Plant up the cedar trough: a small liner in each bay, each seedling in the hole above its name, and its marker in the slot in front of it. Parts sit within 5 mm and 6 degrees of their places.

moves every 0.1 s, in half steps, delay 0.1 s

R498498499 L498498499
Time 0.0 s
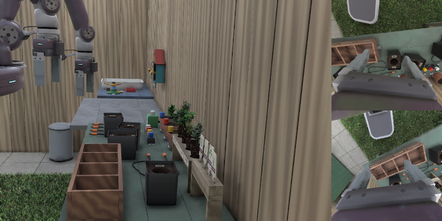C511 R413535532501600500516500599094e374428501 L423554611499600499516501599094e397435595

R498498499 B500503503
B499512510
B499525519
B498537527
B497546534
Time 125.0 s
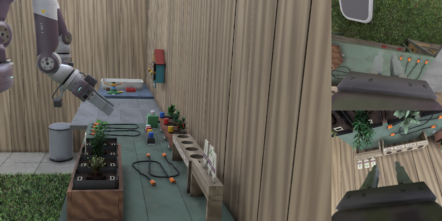C511 R464554533579561512486499599047e404451522 L387559667500600500487500599024e367444635

R591496439
R591498439500500502500
R591500439
R594502446500502502500
R595508454
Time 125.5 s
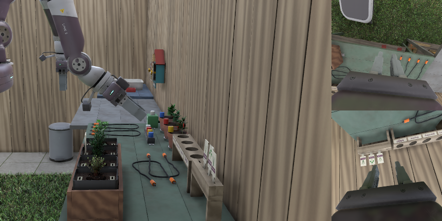C511 R489554517577562511486499599047e414456508 L387559667500600500487500599024e367444635

R599518468
R599528483500500500500
R593536498
R584538507
R565532510
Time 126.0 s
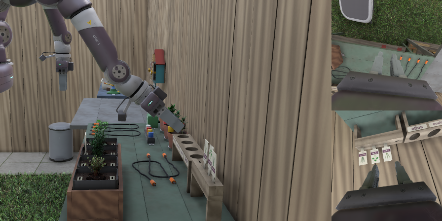C511 R516560509576564511486500599047e426471503 L387559667500600500487500599024e367443635

R545522508
R526512505
R511506506
R503502504
hold
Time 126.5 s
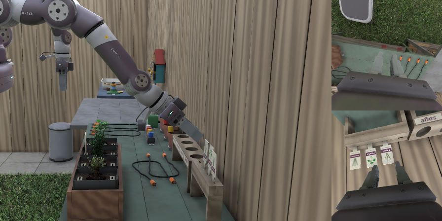C511 R527566511577563511486500599047e431483504 L387559667500600500487500599024e366443635

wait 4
R498498500
hold
hold
R506504503500502500500
R513512506
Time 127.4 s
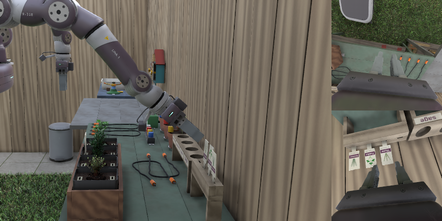C511 R528567511577563511487499599047e432484505 L387559667500600500487500599024e367443635

R521518507
R524520503498500500500
R524516501
R518512500500502498500
R510506499
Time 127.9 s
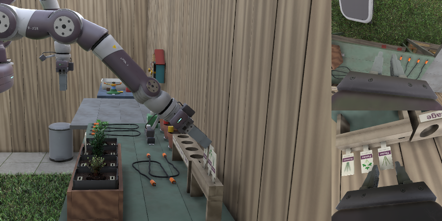C511 R534572513577564510487500599047e434492506 L387559667500600500487500599024e367443635

R504502499
R500500498
hold
hold
R496498499500500500497
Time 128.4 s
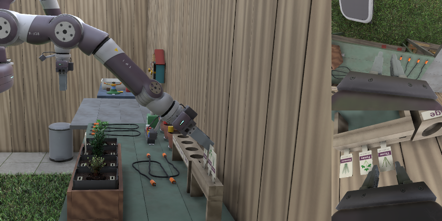C511 R536573513577563510488500599047e435495506 L387559667500600500487500599024e366443635

R496498499500500500496
hold
R496498499500500500497
hold
R496498499500500500497
